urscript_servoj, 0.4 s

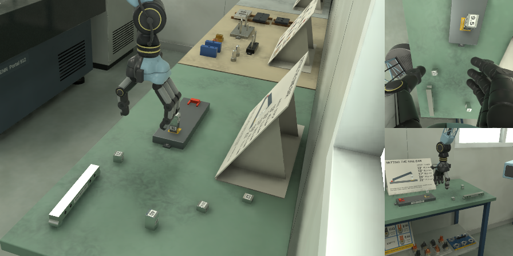R joints -17 47 -6 108 11 26 23, 680 130 132, 1 0 -100, 94 -35 0, 100, tips 0 -68 176, 30 58 178, 0 55 178, -30 58 178. Torso joints 717. Base. Camera 689 -922 709, 10 86 -51, 99 -7 8
servoj([-0.2935, 0.8224, -0.1114, 1.8778, 0.1890, 0.4456, 0.4002])
rq_move(88)
set_thumb([0.000, -0.068, 0.176])
set_index([0.030, 0.058, 0.178])
set_middle([0.000, 0.055, 0.178])
set_ring([-0.030, 0.058, 0.178])
set_torso([0.717])
set_base([0.000, 0.000, 0.0000])

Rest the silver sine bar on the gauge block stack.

servoj([-0.1857, 0.7883, -0.0735, 2.0463, 0.1762, 0.3089, 0.2993])
rq_move(136)
set_thumb([0.000, -0.053, 0.176])
set_index([0.030, 0.040, 0.178])
set_middle([0.000, 0.041, 0.178])
set_ring([-0.030, 0.040, 0.178])
set_base([0.000, 0.000, -0.0002])
